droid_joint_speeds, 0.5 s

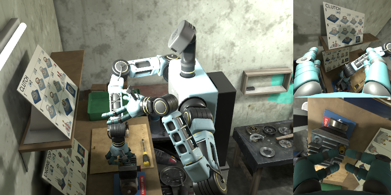R joints 98 -6 -121 86 100 -64 71, 392 59 207, 2 -9 -100, 96 28 0, 12, tips 19 -14 109, 19 14 109, -19 14 108, -19 -14 108. L joints 11 70 41 143 -80 68 -58, 384 204 639, 74 -59 -32, -54 -81 23, 112, tips 19 66 131, 19 -66 131, -19 -66 131, -19 66 131. Torso joints 865. Base. Camera 399 1167 1305, -11 -83 -55, -99 16 -3

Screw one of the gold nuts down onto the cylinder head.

[-0.05, 0.05, 0.05, 0.03, -0.18, 0.14, -2.08, 0.89, 0.000, -0.002, -0.001, 0.000, 0.000, 0.000, 0.000, 0.000, 0.000, 0.000, 0.000, 0.000, 0.00, 0.00, 0.00, 0.00, 0.00, 0.00, 0.00, 0.00, 0.000, 0.000, 0.000, 0.000, 0.000, 0.000, 0.000, 0.000, 0.000, 0.000, 0.000, 0.000, 0.001, 0.000, 0.000, 0.000]
